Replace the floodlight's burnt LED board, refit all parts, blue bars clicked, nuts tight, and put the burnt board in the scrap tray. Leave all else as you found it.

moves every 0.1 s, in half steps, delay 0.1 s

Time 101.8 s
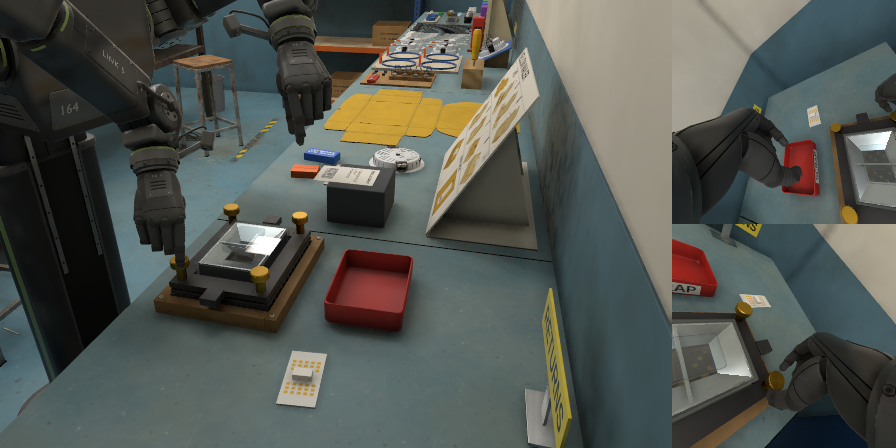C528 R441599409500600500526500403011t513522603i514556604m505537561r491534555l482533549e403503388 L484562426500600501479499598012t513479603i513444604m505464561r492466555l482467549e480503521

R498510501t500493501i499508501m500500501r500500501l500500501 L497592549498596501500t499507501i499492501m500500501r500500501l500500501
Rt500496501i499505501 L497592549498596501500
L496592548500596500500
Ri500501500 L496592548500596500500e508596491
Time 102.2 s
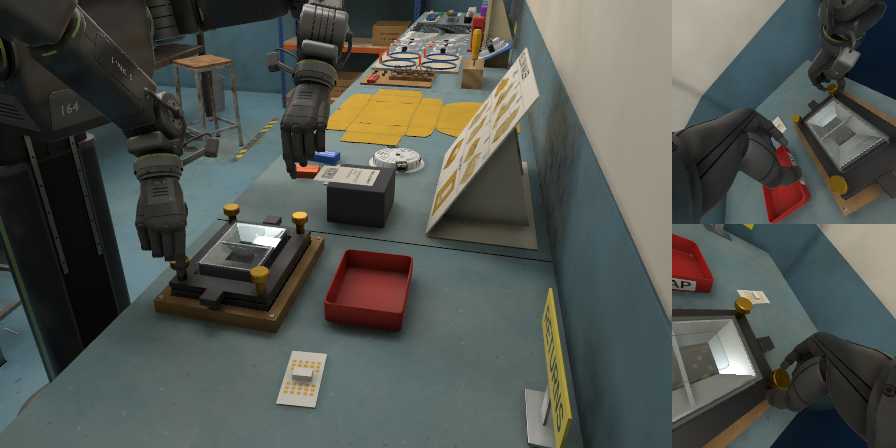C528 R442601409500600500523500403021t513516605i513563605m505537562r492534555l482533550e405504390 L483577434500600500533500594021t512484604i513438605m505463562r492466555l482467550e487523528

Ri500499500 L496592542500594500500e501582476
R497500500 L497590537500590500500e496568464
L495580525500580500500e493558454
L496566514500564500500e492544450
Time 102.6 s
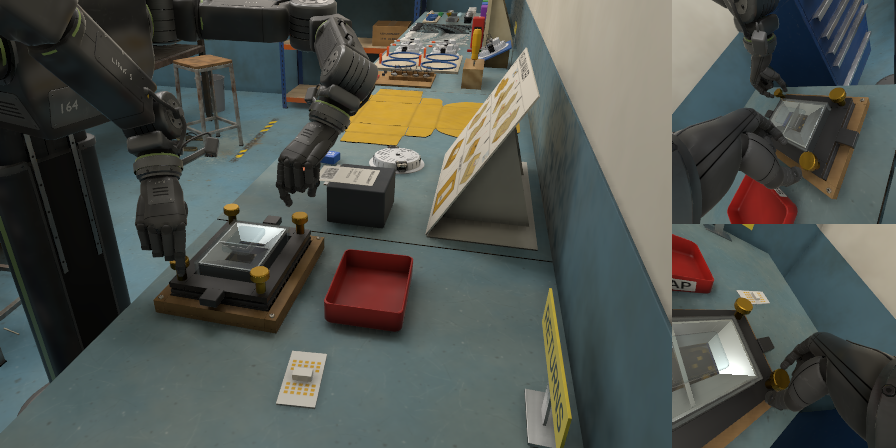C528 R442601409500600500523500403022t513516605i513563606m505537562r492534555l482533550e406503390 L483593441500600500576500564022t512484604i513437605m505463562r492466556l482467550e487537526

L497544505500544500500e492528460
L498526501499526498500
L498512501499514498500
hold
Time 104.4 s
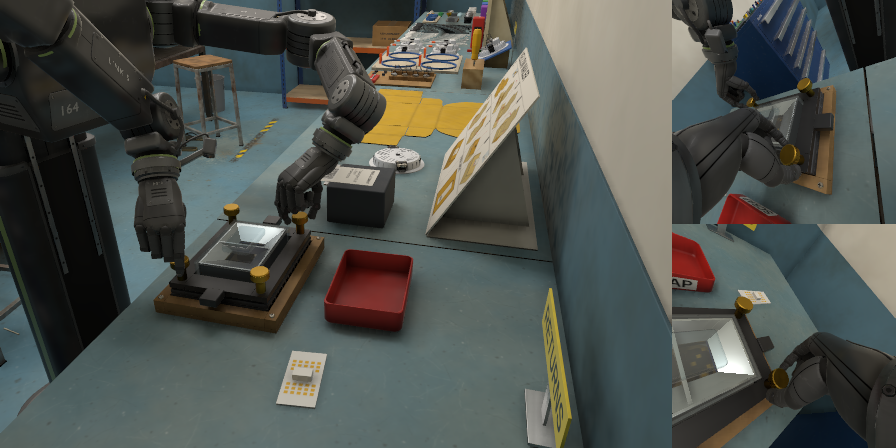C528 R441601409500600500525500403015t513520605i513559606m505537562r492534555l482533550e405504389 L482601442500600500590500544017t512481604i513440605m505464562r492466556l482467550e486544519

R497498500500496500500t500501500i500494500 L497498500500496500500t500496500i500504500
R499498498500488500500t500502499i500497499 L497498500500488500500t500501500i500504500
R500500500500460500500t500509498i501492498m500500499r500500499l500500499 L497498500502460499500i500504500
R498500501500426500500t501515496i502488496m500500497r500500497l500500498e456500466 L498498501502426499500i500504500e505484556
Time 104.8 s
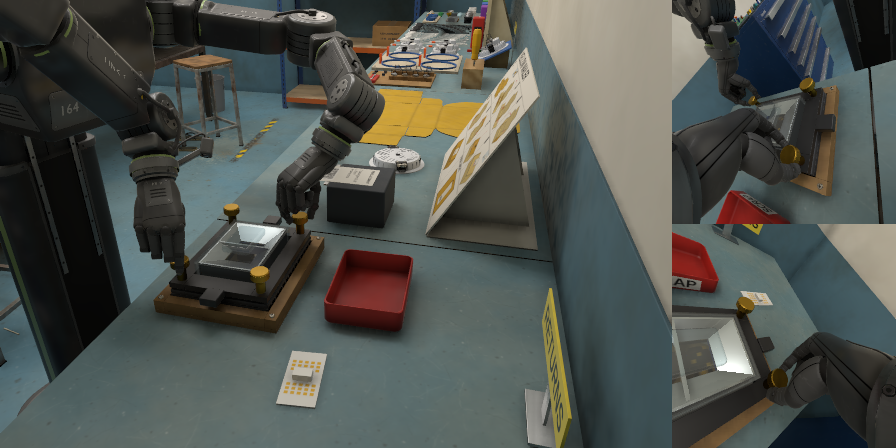C528 R441601408500600500530500405013t513520605i513555606m505537562r492534555l482533550e404503389 L482601442500600500588500548014t512480605i513444605m505464562r492466556l482467550e486544520

R497498503500394500500t501518495i503485495l501500498e413526424 L498500501502392499500t501496499i500502499
R496498501502374499500i502486495m500500497l501500498e370556397 L500500503500374500500t501490498i501507498m500500498r500500498l500500498
R497498500500374497500t498516495i502485495m500500497r500500498l501500498e353574396 L498498501497372500500t502485497i502513496m500500497
R497498500500380497500i502484495r500500498e356572417 L496496501496382501500t502486497i502515496r500500497l501500498e499430527
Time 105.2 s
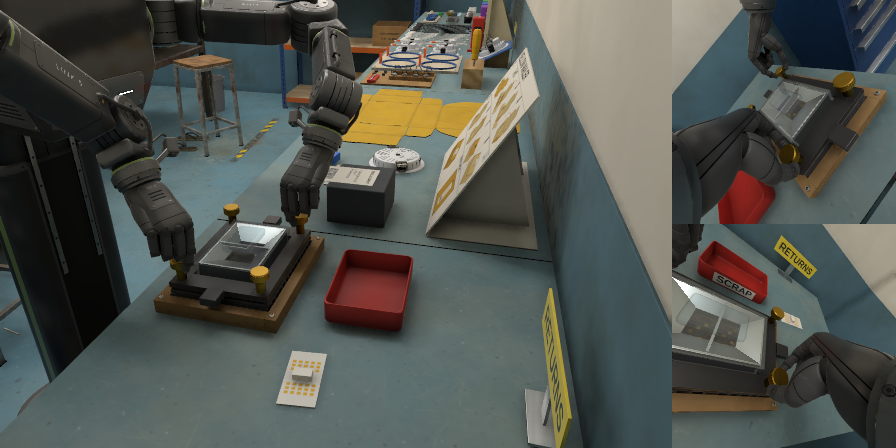C528 R441601409498600501578502437010t515523604i512555605m505537559r492534553l483533548e392506379 L483601442501600502545498589012t512478604i513444605m505463561r492466555l482467549e488539530

R497498500499386496500m500500497r500500498l500500498e375562443 L494496502496388501500m500500497l501500498
R497498500500386497500e398542465 L494498502497388503500t503486496r500500498
R497498500502384499500m500500497r500500498l500500498e435512484 L496498501498384501500m500500497r500500498l500500498
R497498500502396499500e469488497 L499496498497394500500i502515495r500500498l500500498
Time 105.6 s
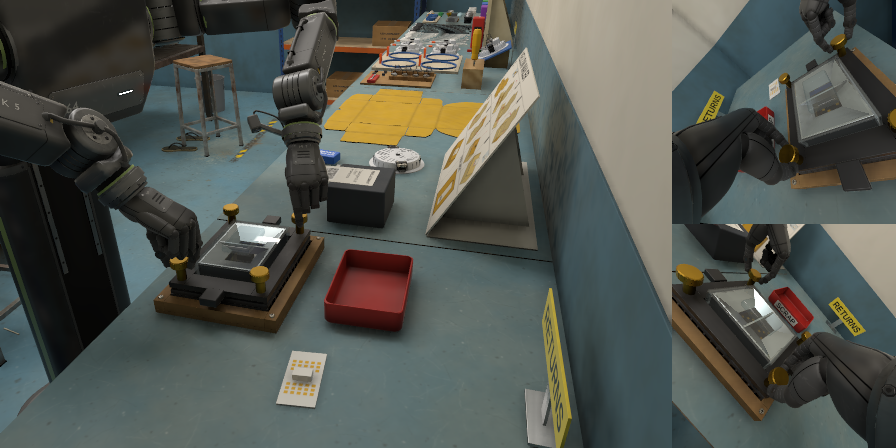C528 R441601409498600499600502500010t515524604i512556606m506537556r492534550l482533546e371516368 L482601442499600502481498598011t511477604i513444605m505463558r492466552l483467547e487529534

R499496498503410497500t498513496m500500498r500500498l500501498e495482504 L499496498496408498500
R500496497502424496500e505494503 L499496498497420497500t504487497m500500498r500500498l500499498
R502498499500428497500e499528493 L497496500499424498500
R502498499500416497500t498513496i503482494m500501499r500501499l500501499e492578484 L497498500502412499500e494498430
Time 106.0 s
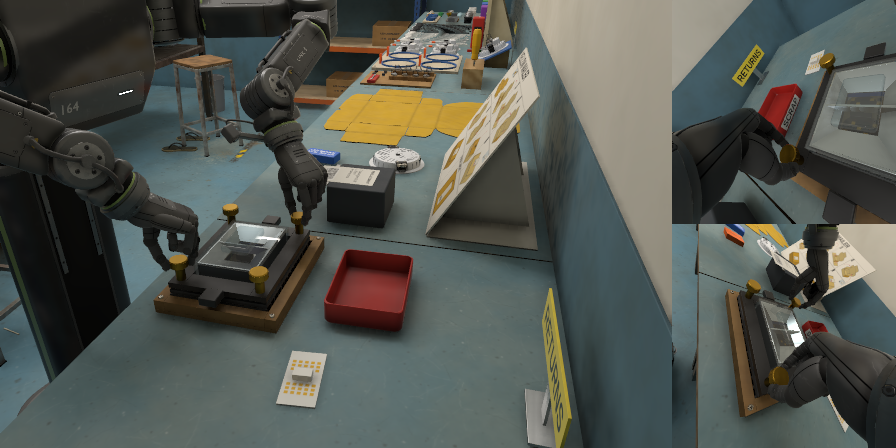C528 R441601408499600499584501554010t514524604i512556606m506537553r492534548l482534544e367516367 L482601442499600499430500572011t512477604i513445605m505463555r492466549l482466544e488534528

R500498500501396502500 L497498500503394500500m500499498r500499498l500499499e485466398
R497498500504376502500 L497498500503376500500e468426365
R497496500506364501500 L497498500502364499500e444394346
R498496501506366501500t496512496r499501499 L498498501503366497500e427396347
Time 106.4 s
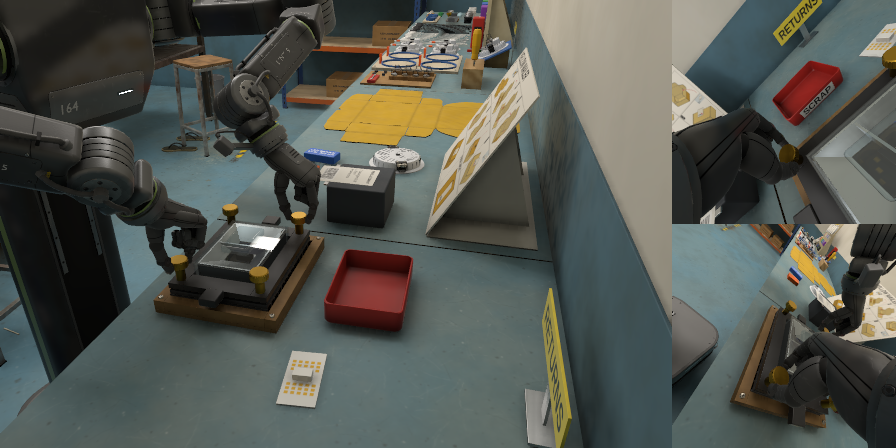C528 R441601408499600498543502590010t514524604i512557605m506538553r492535548l482535543e368526365 L482601442498600499403498525011t511477604i513444605m505462553r492466548l482465544e486529516

R498496501504380499500 L498496501503380497500e424418371
R498498501503414500500 L498496501503412497500t504487496r500499499l500500499e440452409
R500498503501452502500t500512497r500501500 L497496500502448499500
hold
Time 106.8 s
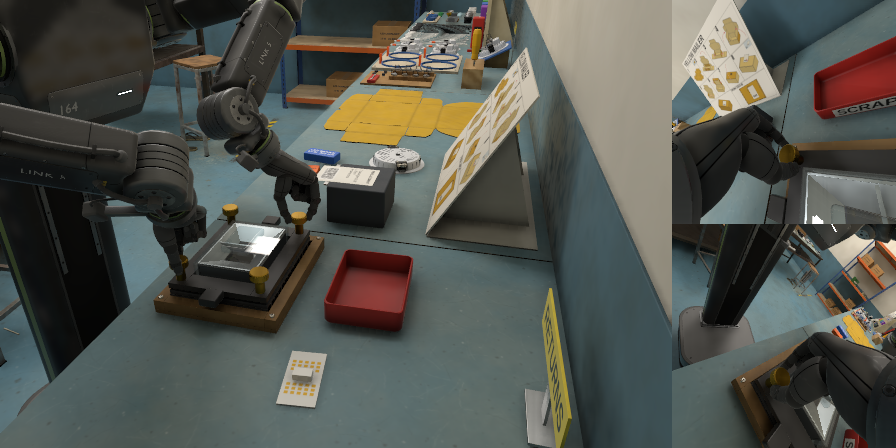C528 R441601408500600500479500598010t511524604i512557605m506538553r491535547l482535543e382531368 L482601442500600499408500460011t511477604i513445605m505462553r492465547l482465543e473513493

R500496503500494500500
R500496500500498500500
hold
hold
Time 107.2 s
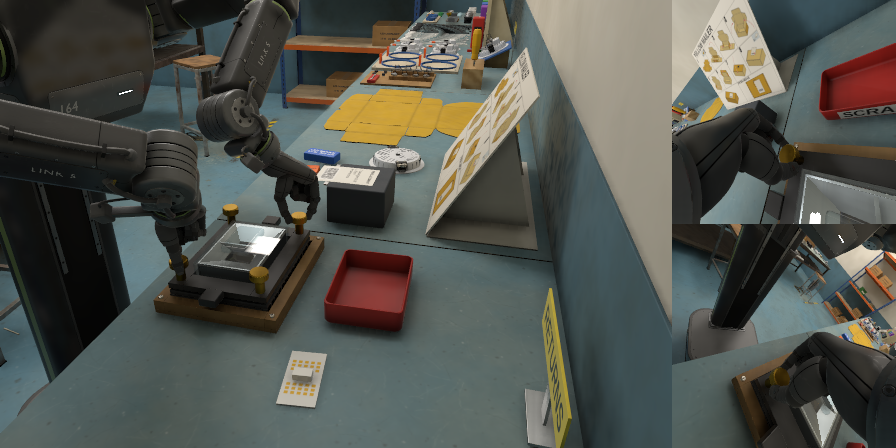C528 R441601408500600500476500597010t512524604i512557605m506538553r491536547l482535543e383531368 L482601442500600499410500457011t512477604i513444605m505462553r492465547l482465543e473513492

R498498501500500500500
hold
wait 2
R498498501500508500500t501510497i503485496 L498498501500508500500t503489497i501511497r500499500e496492498
R500498500500520500500t500504499i501494499 L498498501500518500500t501496499i500504499e496486501
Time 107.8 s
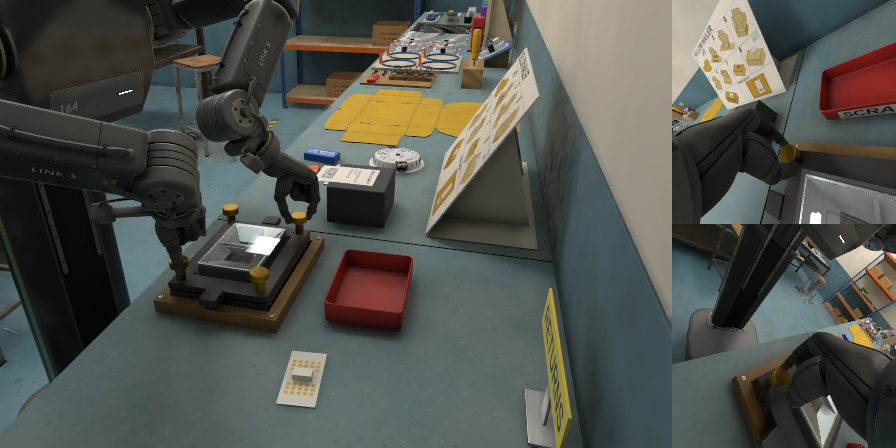C528 R441601408500600500476500597010t512524604i512557605m506538553r491536547l482535543e383531368 L482601442500600500410500457011t512477604i513444605m505462553r492465547l482465543e473513492

R500498500498548501500t500499500i500501500 L498498501500546500500t500501500i500499500r500501500
R498498501500578503500t500499500 L498498501500578500500t500501500r500501500
R498498501501610502500t500498500i499501500e425484482 L498498501500608500500t500502500i501499500e541500578
R500498503500628500500t500497500i500501500 L498498504500626500500t500502500i501499500e558520610
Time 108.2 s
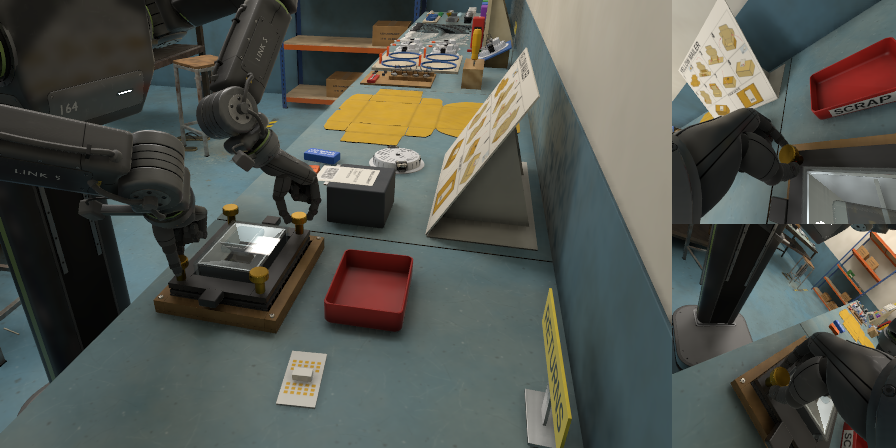C528 R441601408500600499497501600013t511523604i513560606m506538553r491536547l482535543e378531367 L482601441500600500402500478014t512478604i512442605m505462553r492465547l482465543e473510494

R500496503502628499500t500494500i500503499m500500501r500500501l500500501e424476490 L498498504500624500500t499505500i500495500m500500501r500500501l500500501e560538619
R501496504502616499500t501494500i501503499m500499505r500499504l500500502 L499498506499614498500t500505500m500501504l500501503e549540615
R499496506503606497500r500499503l500499502e459482498 L501498504499604498500m500501506r500501505l501502503e537540604
R501496504502600499500i499503500m500500505r500498505l501498505e466504497 L500500503497602500500m500501506r500501504l501501504e528540596
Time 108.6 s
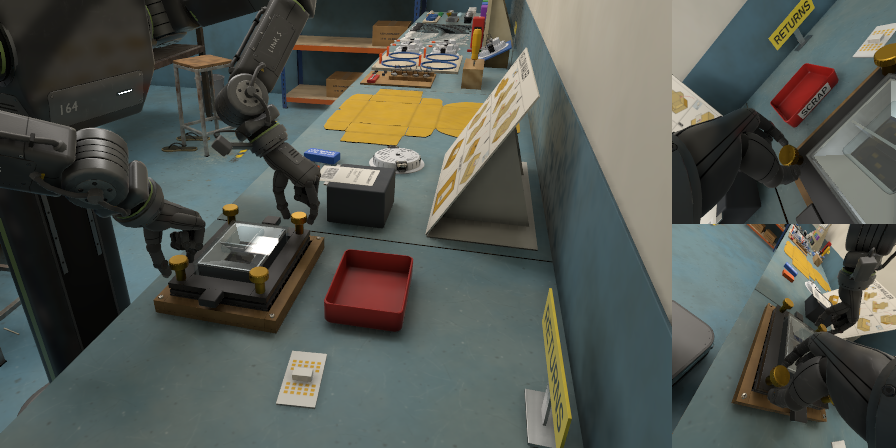C528 R441602408499600499563502578018t512518604i514561605m506537554r492536548l482535544e365527365 L482601442500600501411499546020t512483604i513438605m505463555r492465548l481466544e482514512

R501498507503598500500i499503500m500500505r500499504l500499503e466542494 L503500503498600501500m500500505r500501506e518528581
R501498504502596499500i498504500r500499504l500500503 L503500503498596501500l500500502e510518562
R503496500500588497500i498505501m500500503l500500501 L501498502498586501500r499500503e504502539
R502496499499578496500r500500502l501499502 L498498501498576501500m500500501l500500501
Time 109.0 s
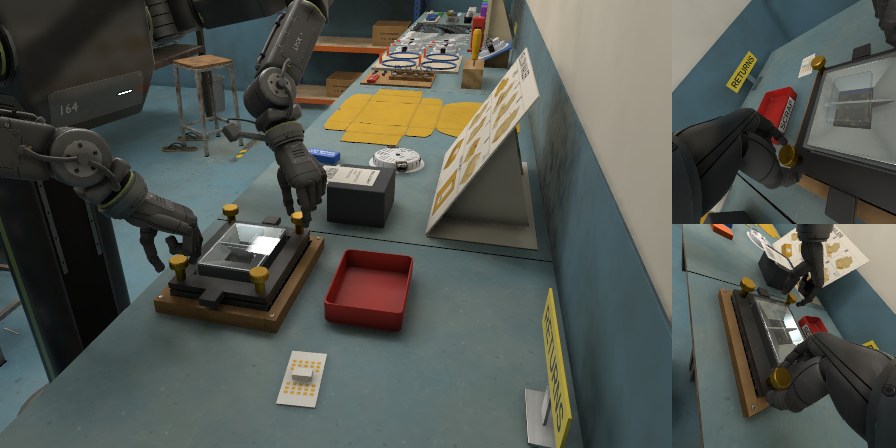C528 R440601409498600500595502532021t512516604i513563605m506537561r492534554l482533548e360530364 L482601442500600501451499587022t512484604i513437605m505464561r492466554l482467548e486519526

R503496500500572497500i500499500l500500501 L500498503498570501500r500500501l500500501
R500498500499568498500i501497500l500500501 L501498502499566498500l500500501e493472488
R500498500499572498500 L503496497499568498500l500500501e509534514
R498500501499576498500 L500498497499574498500e522600539
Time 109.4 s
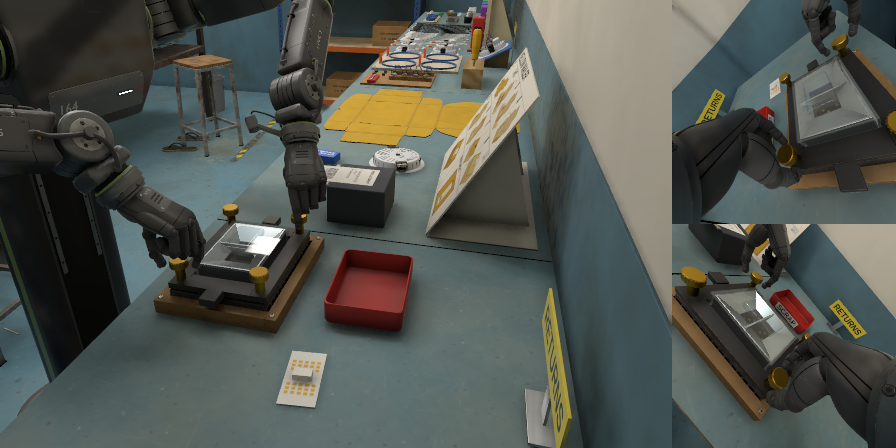C528 R441601408499600500599501489022t512516604i512564605m506537562r492534556l482533549e362535364 L482601442499600501492499600022t512484604i513437605m505464562r492466555l482467549e484514526

R501500504500580500500e577502511 L500498503498580501500
R501500507501584502500e602462522 L501500507498588501500l501500501
R501500507501596502500e646392550 L499498506498600501500
R498498501498608501500e669348583 L497498503498610501500
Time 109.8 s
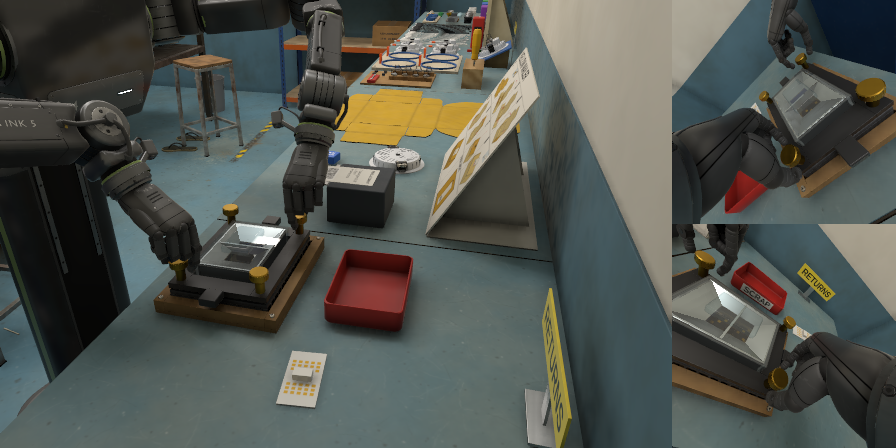C528 R441601409500600501585501447021t512516604i513563605m506537562r492534556l482533550e373535366 L483601442500600501535499594022t512484604i513437605m505464562r492466555l482467550e488530531

R498496494496610501500e658350605 L496498501497610503500
R498494491494604502500e621388602 L497498503497602503500
R498494494496574501500e576434575 L496498501498572501500
hold
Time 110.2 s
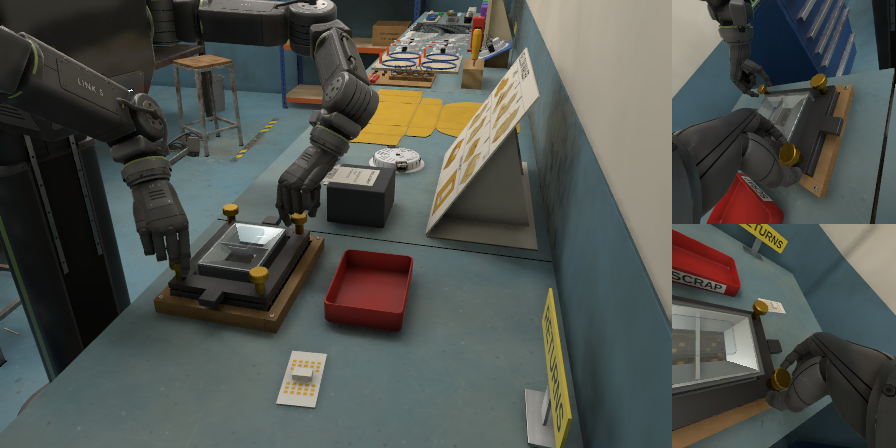C528 R441601409501600501540501408021t512516604i513563605m506537562r492534556l482533550e398513379 L483601442500600500582500557022t512484604i513437605m505464562r492466555l483467550e487539522

R497498500
hold
hold
hold
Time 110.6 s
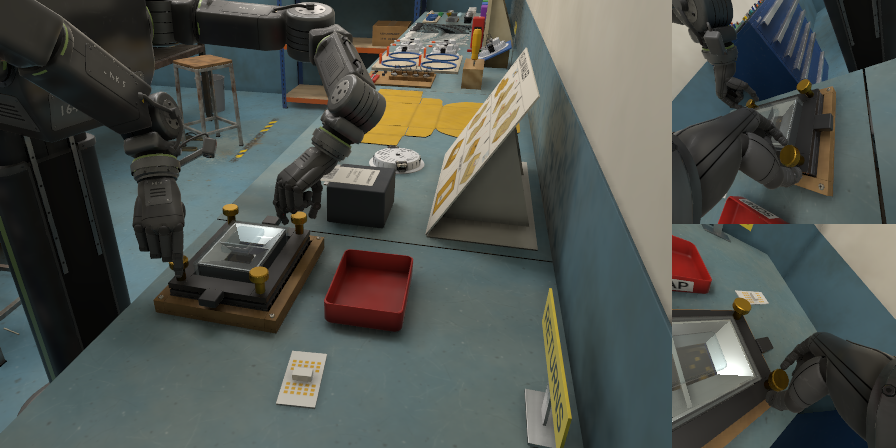C528 R441601408501600500523500403021t512516604i513563605m506537562r492534556l482533550e403509384 L482601442499600500591500542022t512484604i513437605m505464562r492466556l483467550e486540518

hold
R497498500501496502500t500501500i500498500 L498498501500496500500t501498500i500503500
R497498500501494502500t500504500i500495500e499486506 L497498500499494498500t501496500i500505500
R497498500500494500500i500495500 L499498498499494498500t500496500i500505500
R498498501500496500500t500504500i500495500 Lt500496500i500505500
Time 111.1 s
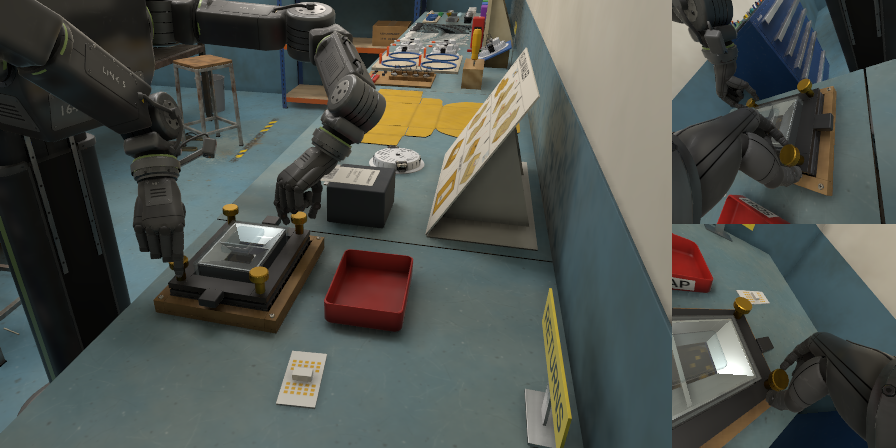C528 R441601408500600500525500403018t512518604i513560605m506537562r492534556l482533550e403508385 L482601442500600500590500544018t513482604i513440605m505464562r492466556l483467550e486540519

R498498501500496500500t500504500i500495500 L498498501500496500500t500497500i500505500
R498500501500488500500t500504500i500495500e499488506 L498498501500488500500t500497500i500506500
R498500501500460500500t500499500i500498500 L498500501500460500500t500496500i500501499e504484530
R498500501500426500500t501505499i501494499r500500499e458488475 L500500503500426500500t500498500i500504499
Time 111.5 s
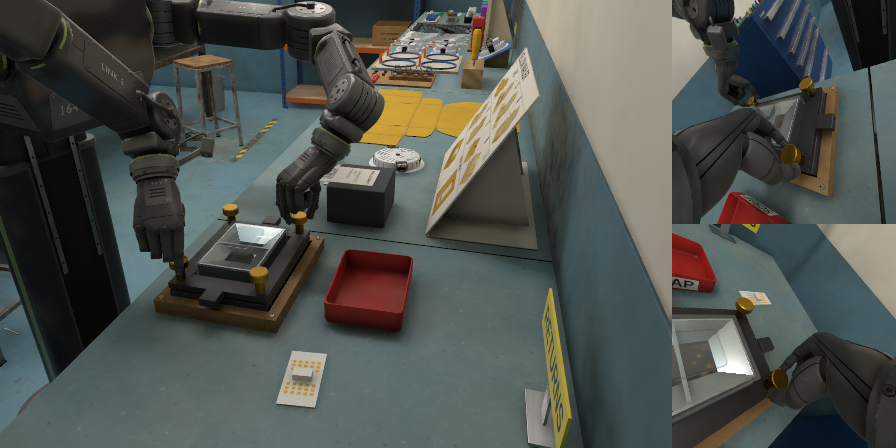C528 R441601408500600500528500404013t512520605i513556606m506537562r492534556l482533550e402507385 L482601441500600500589500546013t513479604i513444606m505464562r492466555l483467550e487540519

R497498503500394500500t501511497i502489496m500500497r500500497l501500498e415516435 L500500503500392500500t501492498i501510497m500500499r500500498l500500499
R497498503502376499500t501516496i503485495e375548409 L498500501500376500500t502488496i502516495m500500497l500500498
R496498501500384497500i502486495e370560413 L497496500500384500500t503487496i503517495r500500497
R497498500500402497500t500514496i502484495m500500497r500500498l501500498e380560431 L496496501497402500500t502488497m500500497l500500498
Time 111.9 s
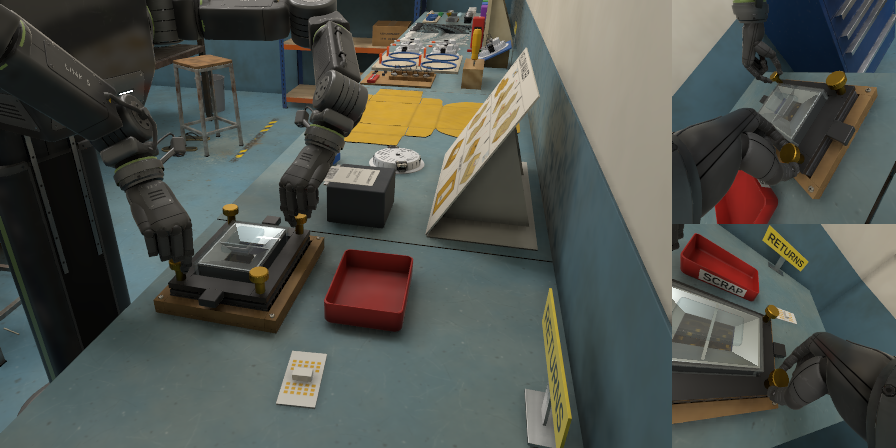C528 R441601409499600501571501430011t513522604i513555605m506537560r492534553l482533548e392508378 L483601441501600501554498584011t512477604i512444605m505463561r492466554l482467549e488533529

R497498500500418497500r500500498e401550453 L497496503497418500500t502486497i502514496m500500497r500500498l500500498e483396473
R498496501500424497500m500500497r500500498l500500498e414544465 L494498505498426501500t503485496r500500498e483424473
R497498500500418497500t499514496m500500497r500500498l500500498e423534476 L493498504500420503500m500500497r500500498l500500498e497488497
R497498500500408500500e438520484 L494498502498410501500
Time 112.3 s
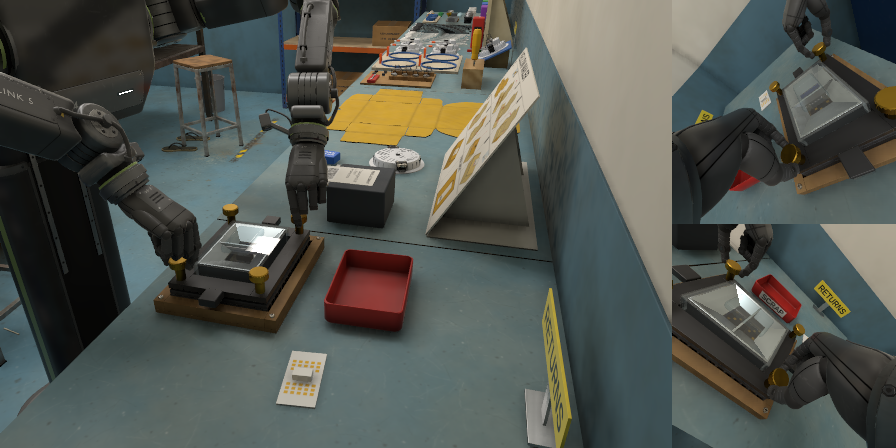C528 R441601409499600500597501476011t514523604i512555605m506537557r492534551l483533546e374516368 L483601442501600501504499600011t512478604i513446605m506463557r492467552l482467547e485517527

R497498500500404500500m500500498r500500498l500501498e466494497 L498498501497402500500t504486496m500500498r500500498l500499498
R497498500502410499500e495472507 L500496500496408498500t505487497m500500498r500500498
R497498500503422497500t499512497m500501498r500501498e511470509 L500496500497416497500
R500498497500430497500e511494504 L499496498499424498500m500499498r500499499l500499498
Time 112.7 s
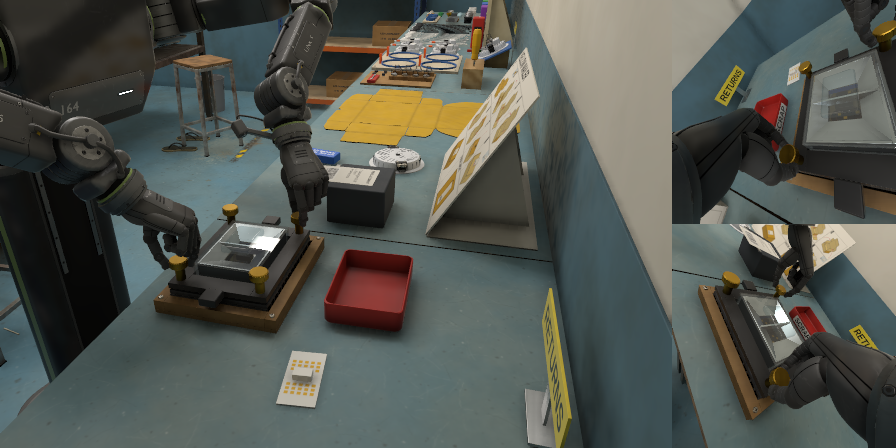C528 R441601409498600499596502529010t513524604i512556606m506537554r492534549l482534544e366517367 L482601442499600501454499589011t511477604i512445605m506463555r492467549l482466545e487523529

R502498499500428497500e497540490 L497498500500422500500
R502498499500412500500e492588481 L497498500500408500500e491502430
R499498498503392500500 L497498500501392502500t504486496r499499499e477474397
R497498497503374500500 L496498498503376500500e458448368
